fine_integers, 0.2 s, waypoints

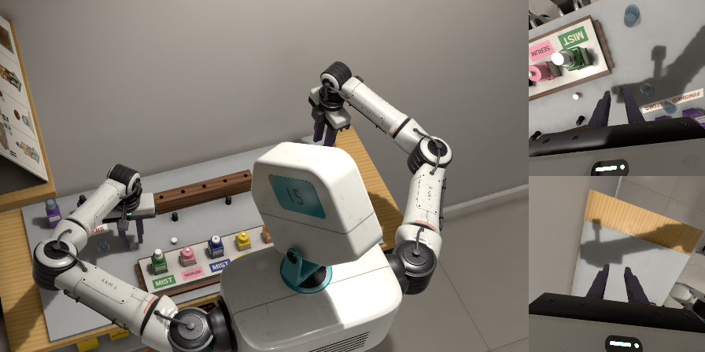R 569 -289 159, 0 0 -100, -99 -16 0, 36. L 498 265 55, 0 0 -100, 17 98 0, 30. Base. Camera -544 404 1728, 54 -26 -80, -35 -94 7
56882,-28918,15861,-23897,20389,-39,3579,49759,26531,5498,-2741,-31286,29,2954,0,0,0

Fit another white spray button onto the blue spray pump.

56877,-28901,15889,-23762,20581,-4,3579,49742,26516,5229,-2746,-31343,26,2954,13,-6,3
